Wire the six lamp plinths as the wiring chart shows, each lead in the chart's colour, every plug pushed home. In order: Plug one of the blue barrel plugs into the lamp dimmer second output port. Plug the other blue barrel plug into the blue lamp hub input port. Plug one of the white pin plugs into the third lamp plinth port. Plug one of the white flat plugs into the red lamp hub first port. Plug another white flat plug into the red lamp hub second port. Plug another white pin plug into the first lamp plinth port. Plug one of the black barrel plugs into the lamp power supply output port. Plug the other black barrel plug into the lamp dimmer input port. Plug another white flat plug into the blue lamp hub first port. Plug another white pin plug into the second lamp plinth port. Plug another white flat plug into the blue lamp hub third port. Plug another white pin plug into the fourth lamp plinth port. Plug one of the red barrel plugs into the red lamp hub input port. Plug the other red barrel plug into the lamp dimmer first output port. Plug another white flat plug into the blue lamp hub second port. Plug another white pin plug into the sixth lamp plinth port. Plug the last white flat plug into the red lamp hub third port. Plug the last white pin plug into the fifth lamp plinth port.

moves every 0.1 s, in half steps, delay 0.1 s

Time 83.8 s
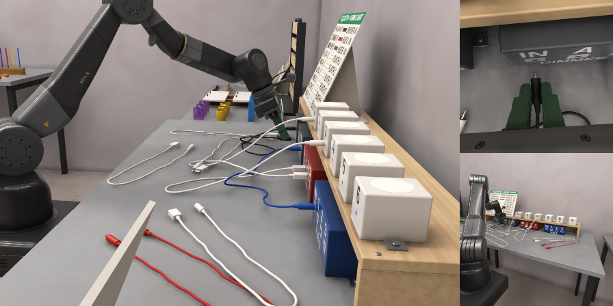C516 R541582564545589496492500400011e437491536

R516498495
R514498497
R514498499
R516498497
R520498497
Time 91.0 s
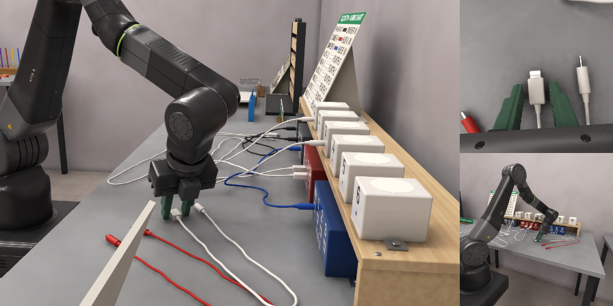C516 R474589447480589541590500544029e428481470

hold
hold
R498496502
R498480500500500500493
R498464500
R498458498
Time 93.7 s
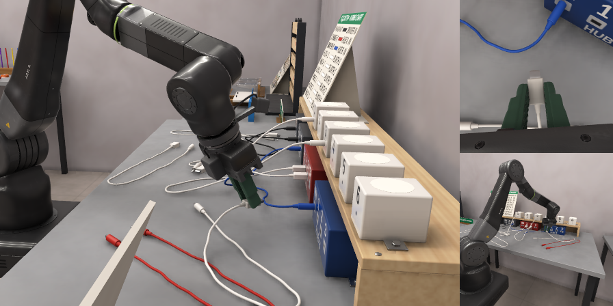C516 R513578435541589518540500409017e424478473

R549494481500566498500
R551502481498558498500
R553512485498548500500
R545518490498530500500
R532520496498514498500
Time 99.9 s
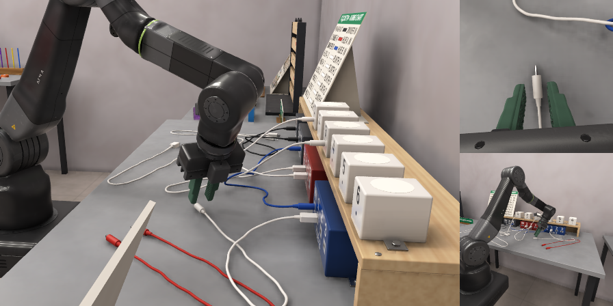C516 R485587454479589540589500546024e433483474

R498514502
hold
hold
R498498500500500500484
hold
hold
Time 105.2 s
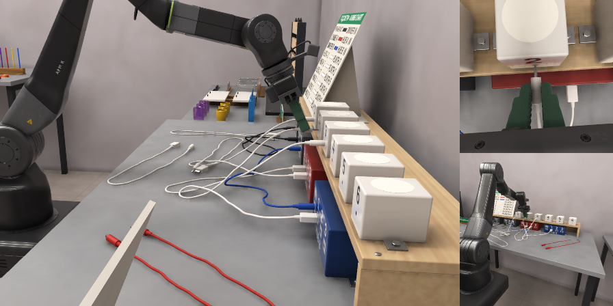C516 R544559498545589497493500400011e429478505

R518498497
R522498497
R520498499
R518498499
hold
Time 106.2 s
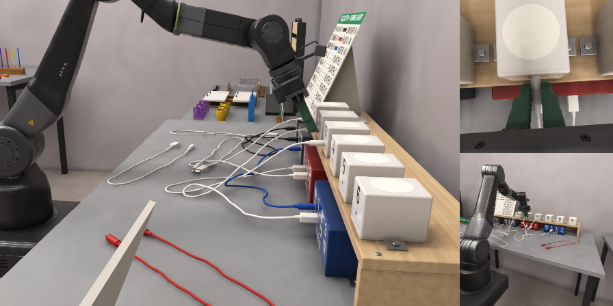C516 R547559498546589497494500400011e431479505

R496498500
R498498500500500502512
hold
R498498500
hold
hold
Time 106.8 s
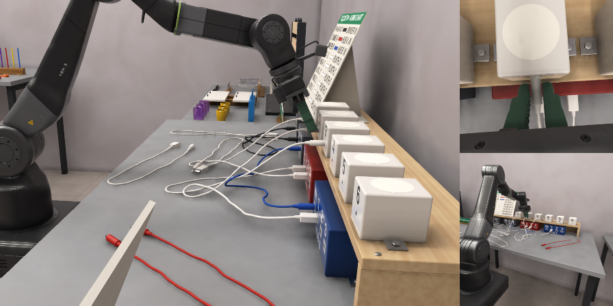C516 R547559498545589497494500400023e432479505

hold
R498494500
R490480499
R478464501500504500500
R464462504500514500500
R453474510500526498500
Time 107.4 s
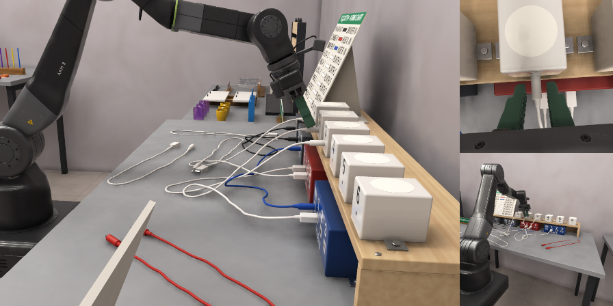C516 R544554498545589495491500400023e427477505

R445496513500544500500
R439516517500560500500
R435526519500566500500
R431526518500568500503
R429524520500570500500
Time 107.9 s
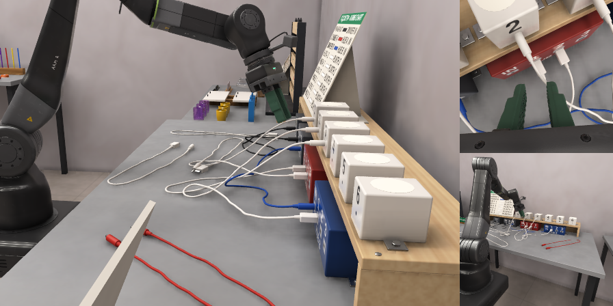C516 R528556503538589474444500417023e419473510

R429526520500570500500
R429526520500570500500
R427526522502570500500
R427526524502570500500
R427526524500570500500
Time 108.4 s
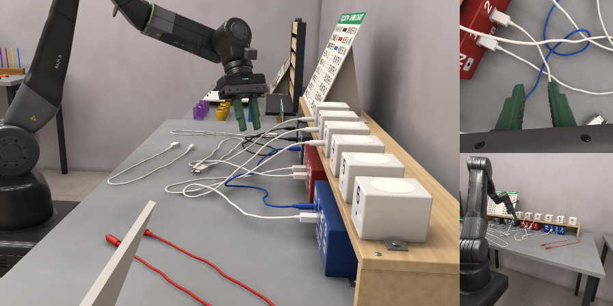C516 R508564509514589457405500470026e418474516

R427526526500570500500
R427526526502568500503
R433526525502564502500
R441526523502558502500
R459526518502540500500
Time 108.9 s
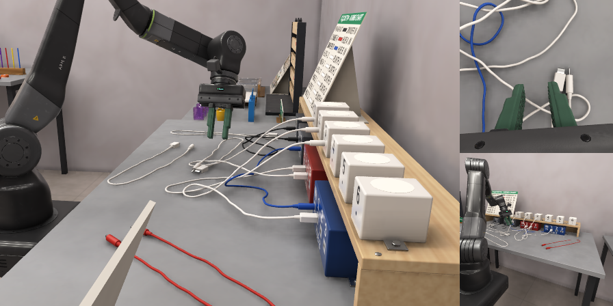C516 R488572517483589457407500538029e420475520

R478526509502520500500
R490516503500508500500
hold
hold
hold
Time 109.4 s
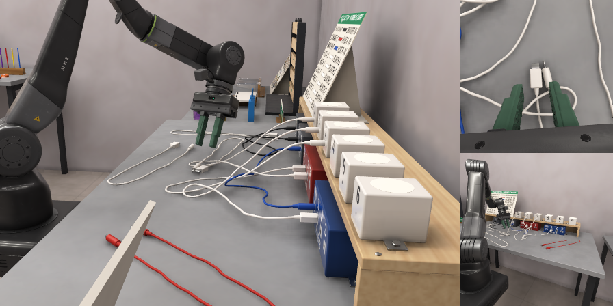C516 R485576519479589459411501546029e421476521

R497516490502502500495
R493536484
R493548480500502500500
R493548482500504500500
R495540488
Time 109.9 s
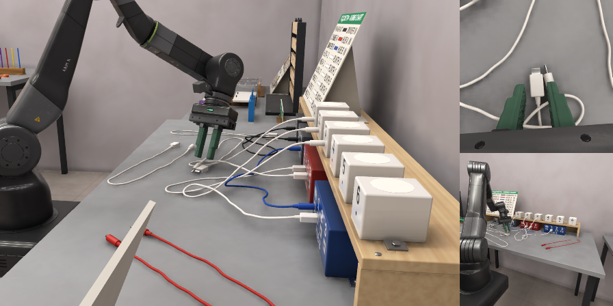C516 R483585515478589460413500549024e425478521

R496528494
R498518498
R498518498500500500486
hold
R498518496
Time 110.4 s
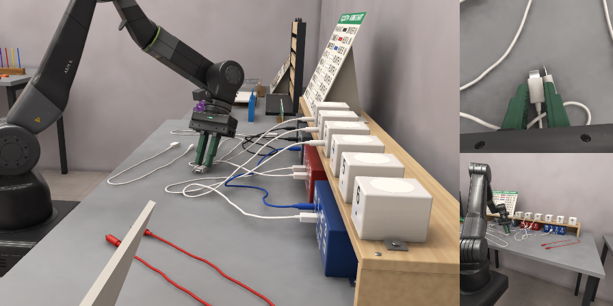C516 R483587515477589461413499549017e426479522

hold
R498514496
R496498498498500496504
R496480502
R496466504
R500462504
R500476502
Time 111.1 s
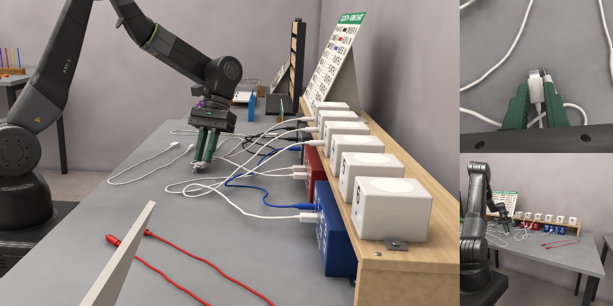C516 R483583515478589460413501549017e422477521

hold
hold
hold
hold
hold
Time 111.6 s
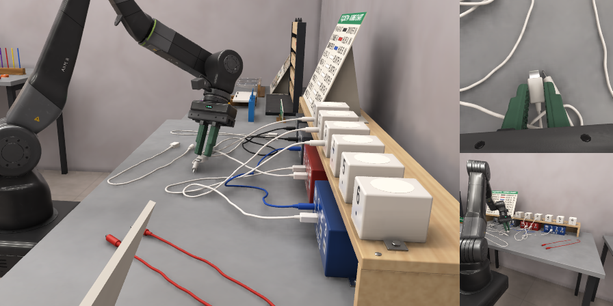C516 R483581516478589460413501549017e422477520

R501506488
R501512476
R501518474
R499520478
R499520484
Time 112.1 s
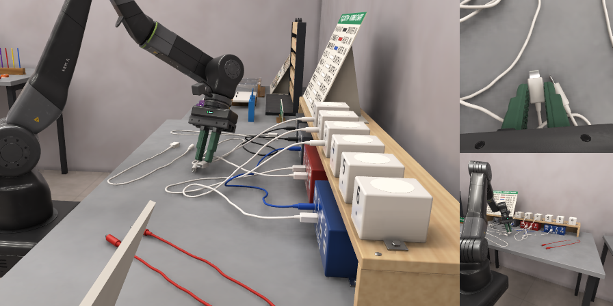C516 R484585511478589460413501549017e424477519

R498516492
R498510498
R498504500500500500510
hold
hold
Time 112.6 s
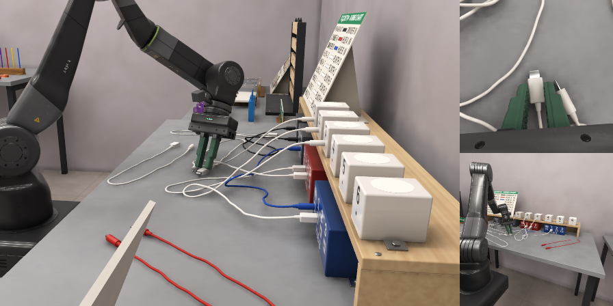C516 R484587510478589460413501549017e425478519

hold
hold
R498498498
R498500498
R498506498
R498514500
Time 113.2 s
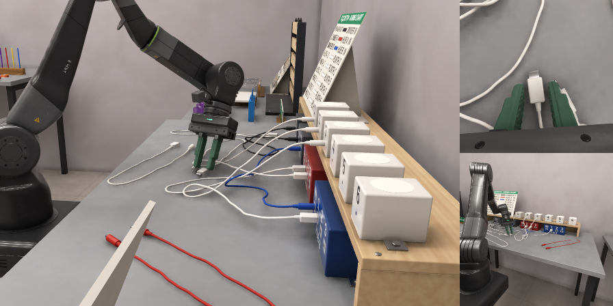C516 R484588510478589460413500549027e426478520

R498510500
hold
hold
R498498498502500500483
hold
R498500500500500500500
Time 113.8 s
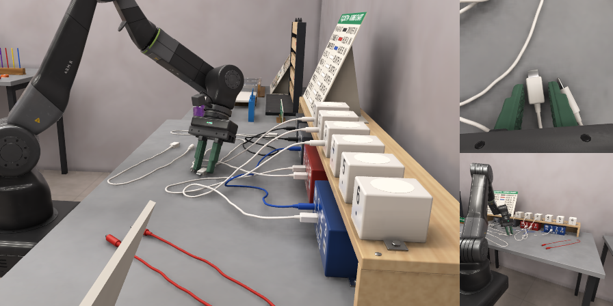C516 R484589510478589461413500549027e426479520

R498500500
hold
hold
R498488500
R498470502
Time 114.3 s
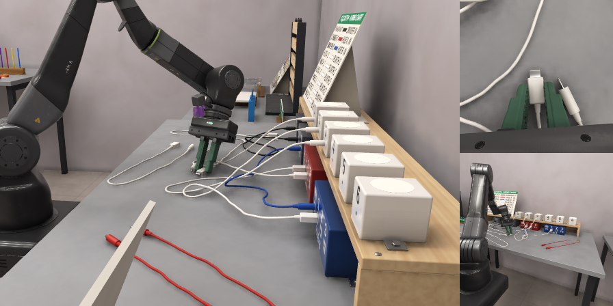C516 R484589510478589460413500549017e426478520

R498460504
R500460504
R502472502
R500486500
hold
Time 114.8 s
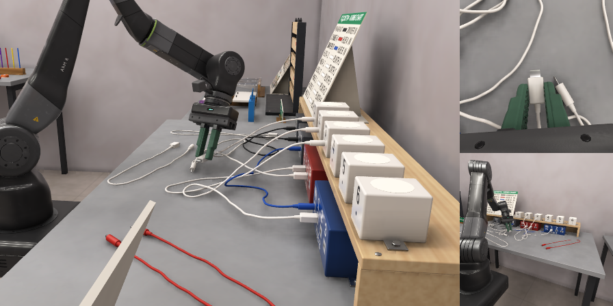C516 R484581511478589460413500549017e423476518

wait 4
R498500500
hold
hold
hold
R501494482500490500500
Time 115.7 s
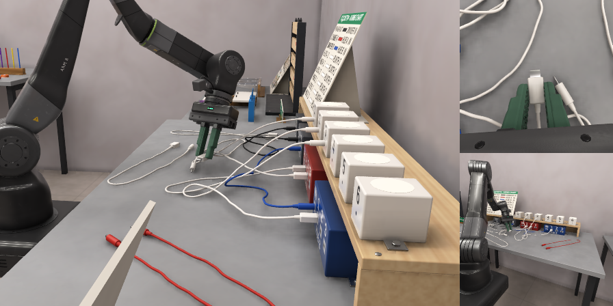C516 R484581511478589460413500549017e423476519

R506488460500478500500
R514480433500464500500
R521476409500452500500
R524472393500442498500
R524470385500436498500
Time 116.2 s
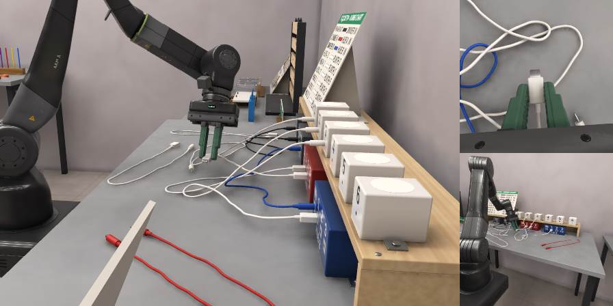C516 R489576491494589455401500513017e416472510

R524472383500434500500
R526476383498434500500
R528478383498432498500
R528482383500432498500
R526486385498434498500
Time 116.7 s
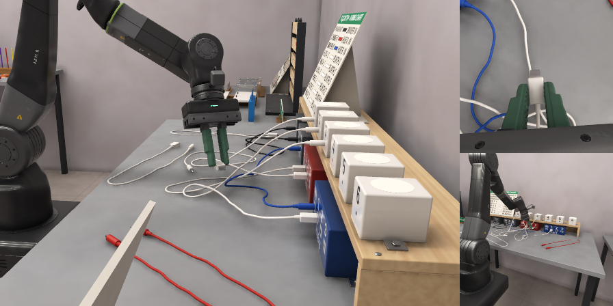C516 R496570458522590461413500451017e408468497

R524490389498436498500
R522496395498438500500
R521502401498442500500
R523506405500444500500
R521508405500444500500
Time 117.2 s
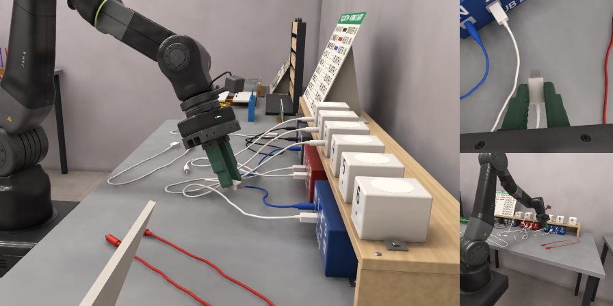C516 R502570430540589480454500411017e411470484

R527512405498444500500
R543520412498450500500
R560528423498462500500
R577536444498480498500
R580536466
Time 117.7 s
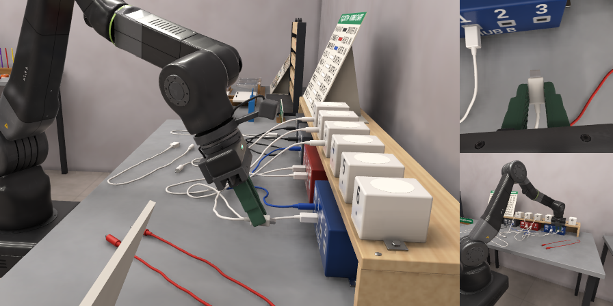C516 R517577407545589496492500400017e428483465

R563528483
R540516494
R518506501
R504498502500500500500
hold
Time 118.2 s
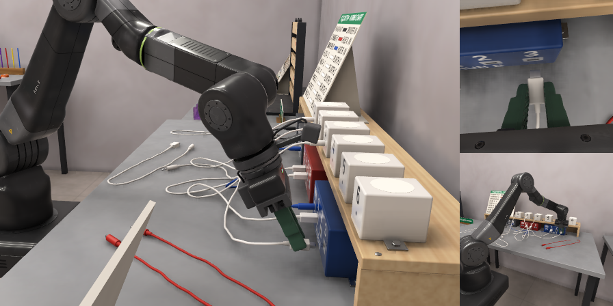C516 R527581404545589496492500400017e436489462

hold
hold
R498498504
hold
R498496504
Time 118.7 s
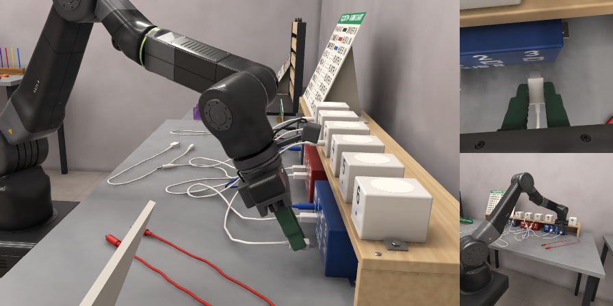C516 R527581404545589496492500400017e436489462

hold
R500498504
hold
R498498502
hold
R504498500
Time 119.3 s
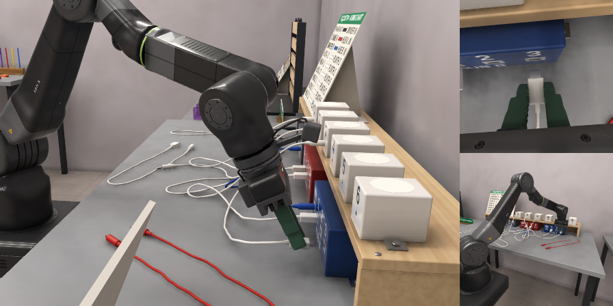C516 R527581405545589496492500400017e436489462

R514500499
R520500499500498498500
R520498501
R518498501
R520496501
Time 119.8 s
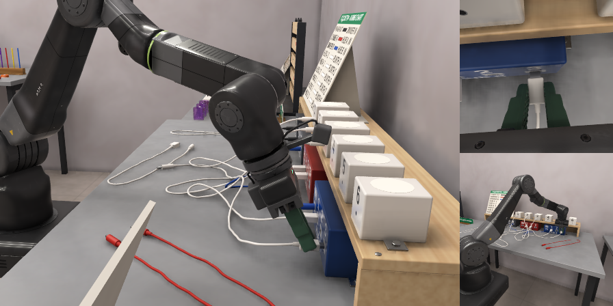C516 R531582404545589497493500400017e439492461

R520496501
hold
R502496502
R494496502
R492496504
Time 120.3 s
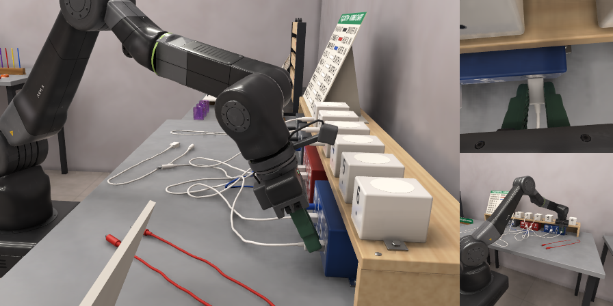C516 R532582404546589496493500400017e440492461

R492496504
hold
hold
R496496504
R500496504500500502511
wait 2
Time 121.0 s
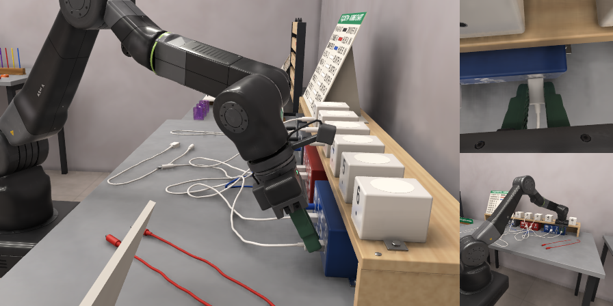C516 R532582404546589496492499400017e440492461

hold
hold
hold
R496496502
R488480503
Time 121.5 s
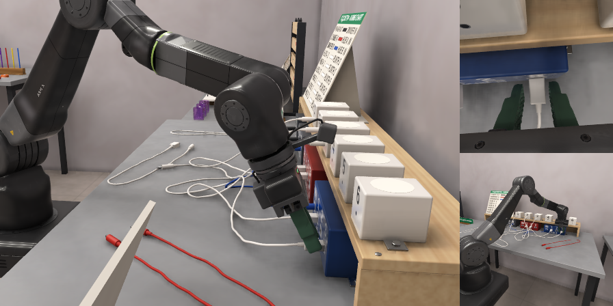C516 R532582404545589496492500400028e439492461

R478462507500502500500
R467454520500512500500
R462460540500522500500
R457472566500536500500
R452484584500550500500
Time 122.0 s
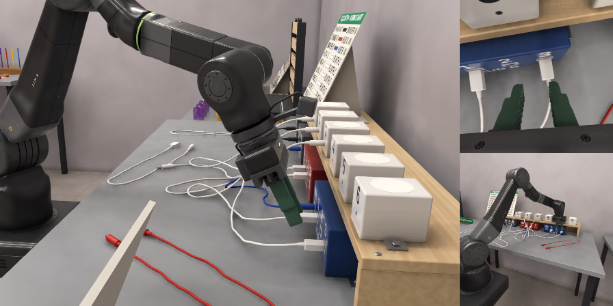C516 R523572413544589489475500403028e430482471

R447488593500556500500
R445490597500558500500
R443492599500558500500
R443492599500558500500
R443492599502558500500
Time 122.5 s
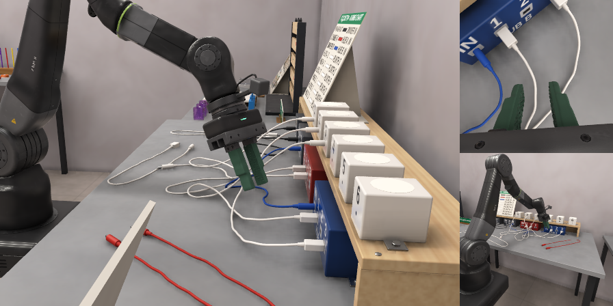C516 R508570440532589467429499430028e416471489

R443494599502560500500
R443496599500560500500
R443498601500560500500
R441500601502560500500
R439502603502560500500
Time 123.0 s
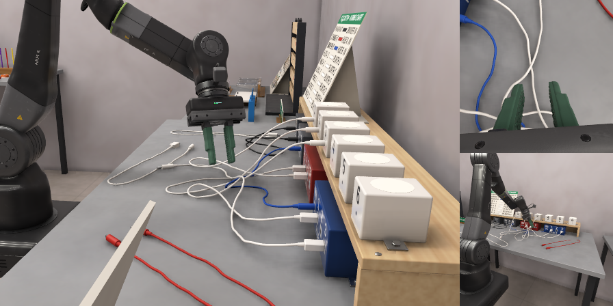C516 R493569468510589455402500479028e410469501

R441504603502560500500
R440506605502560500500
R440508605504560502500
R440510607504560502500
R442510607502560502500
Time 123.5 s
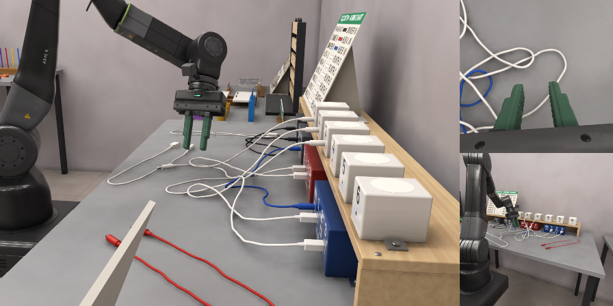C516 R477570497485589456406501535028e409469510

R442510607502558502500
R449508597504552500500
R456510582504546500500
R469516556504532502500
R484522533504518502500
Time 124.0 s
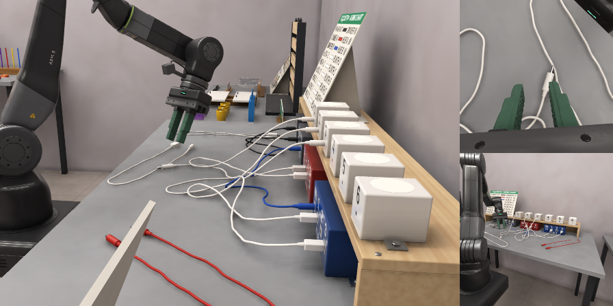C516 R464574521468589467430501571028e410471517

hold
R498504504
hold
hold
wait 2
R500500496
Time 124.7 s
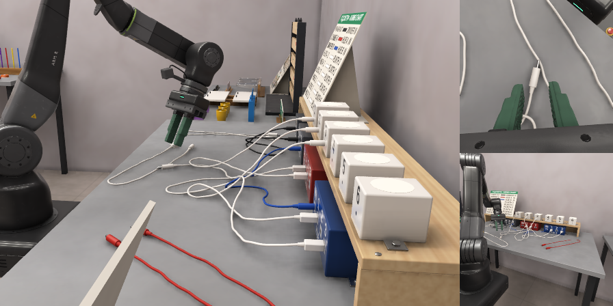C516 R464576523466589469432500574028e411471518

hold
hold
hold
R492520492
R487542483
R487550483
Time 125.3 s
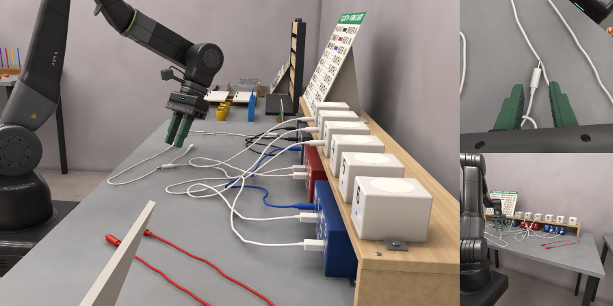C516 R463579521466589470433500574028e412472518

R491548487500502500497
R497534488
R501518488
R503508488
R503506490
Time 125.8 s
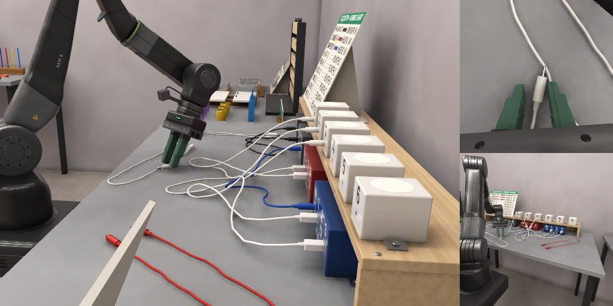C516 R462589518466589470433500574025e416474519

R502504494500498498497
hold
R498498498500500500500
R498498498500500500486
hold
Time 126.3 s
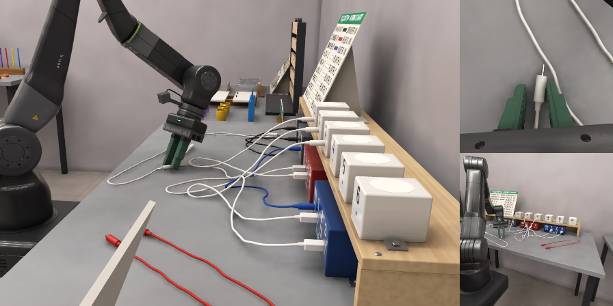C516 R462589517466589469433500574013e417474519

hold
hold
R498496500500500500497
R496480500500500500497
R496464502500500500497
R498460502500500500497
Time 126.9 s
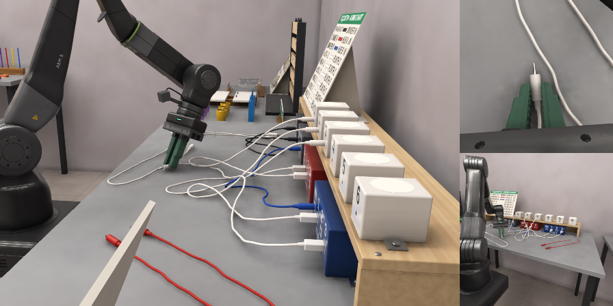C516 R462586517466589469433500574011e414472518

R502466502500500500497
R502480500500500500497
R500494500500500500497
R498498500500500500497
R498498500500500500497
R500498496500500500497
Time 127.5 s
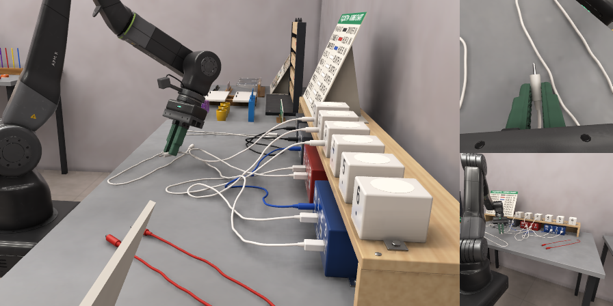C516 R462581517467589469433500574011e412471517

R509492486500492500497
R519484475500480500497
R532472458500466500504
R545462442500454500500
R556454429500444498500
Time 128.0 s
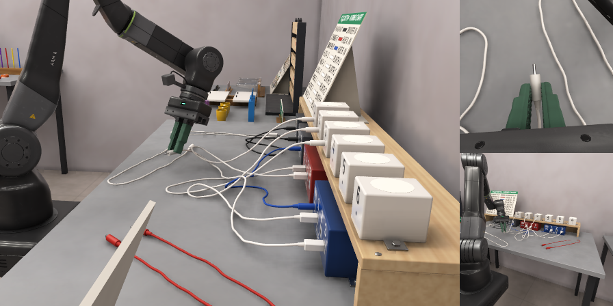C516 R468576510473589464419500559011e411470514

R564450421500436498500
R568450419500432500500
R570454420500432498500
R570458422500432498500
R570462422500432498500
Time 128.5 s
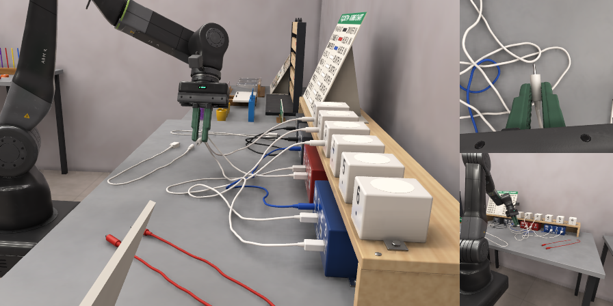C516 R487563489499590456400500501011e406468506

R570468424500432498500
R568472423500430498500
R568478423500430498500
R568484425500432500500
R568494427500432500500
